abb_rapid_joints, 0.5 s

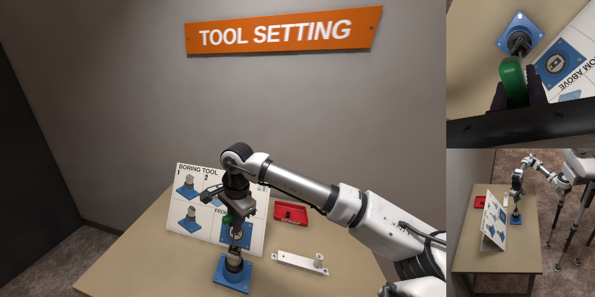R joints 65 103 -72 121 -69 98 -68, 625 -11 230, 0 0 -100, 79 62 0, 17. Torso joints 665. Base. Camera 262 5 641, 91 5 -41, 5 -100 0
MoveAbsJ [64.8,103.3,-71.8,120.9,-69.1,98.2,-68.3], vmax, fine, tool0;
g_MoveTo 17.3;
Set_torso [665.0];
Set_base [0.0,0.0,0.0];

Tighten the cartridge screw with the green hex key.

MoveAbsJ [64.3,102.4,-71.1,121.0,-69.6,99.2,-130.9], vmax, fine, tool0;
g_MoveTo 0.0;
Set_torso [663.7];
